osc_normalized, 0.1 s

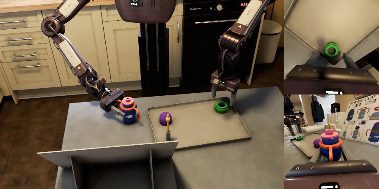R 507 -13 59, 50 86 -9, 87 -50 0, 61. L 391 380 65, 0 0 -100, -54 -84 0, 78. Base. Camera 1483 273 974, -75 -17 -63, -18 98 -5

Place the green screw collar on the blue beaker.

[0.000, 0.000, 0.000, 0.000, 0.000, 0.000, 0.08, 0.003, -0.013, 0.000, 0.000, 0.000, 0.000, -0.42, 0.000, 0.000, 0.000]
